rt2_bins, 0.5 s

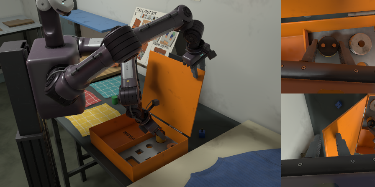R 612 -128 1134, 24 30 -92, -85 -40 -35, 32. L 451 -91 833, 56 14 -82, 24 -97 0, 43. Base. Camera 175 -1244 1646, 15 88 -45, 98 -20 -6

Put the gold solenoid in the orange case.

0 128 128 128 128 128 128 182 127 128 120 128 128 128 164 128 128 128
